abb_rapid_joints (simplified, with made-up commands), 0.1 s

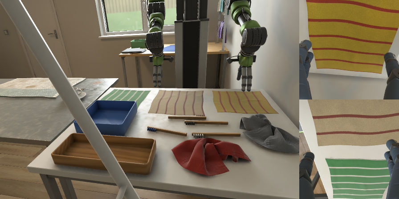R joints -6 14 61 4 -115 6, 457 -176 107, 0 0 -100, 100 0 0, 126, tips 0 -75 146, 12 74 147, -12 74 147. L joints 3 25 45 -2 -110 -3, 510 243 106, 0 0 -100, -100 0 0, 126, tips 0 75 145, 12 -74 147, -12 -74 147. Torso joints 845. Base. Camera 1445 -16 451, -89 -20 -42, -19 98 -7
T_ROB_R: MoveAbsJ [-5.8,14.0,61.5,4.1,-115.3,6.2], v10, fine, tool0;
T_ROB_R: g_MoveTo 126.1;
T_ROB_R: Set_thumb [0.0,-74.8,145.6];
T_ROB_R: Set_index [11.5,73.6,146.8];
T_ROB_R: Set_middle [-11.5,73.6,146.8];
T_ROB_L: MoveAbsJ [2.5,25.0,44.8,-1.7,-109.8,-2.5], v10, fine, tool0;
T_ROB_L: g_MoveTo 126.1;
T_ROB_L: Set_thumb [0.0,75.2,145.4];
T_ROB_L: Set_index [11.5,-74.1,146.5];
T_ROB_L: Set_middle [-11.5,-74.1,146.5];
Set_torso [845.0];
Set_base [0.0,0.0,0.0];

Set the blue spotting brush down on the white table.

T_ROB_R: MoveAbsJ [-5.7,14.8,60.1,4.1,-114.9,6.1], v80, fine, tool0;
T_ROB_L: MoveAbsJ [2.5,26.0,42.9,-1.7,-109.0,-2.5], v80, fine, tool0;
Set_base [16.5,0.0,0.0];
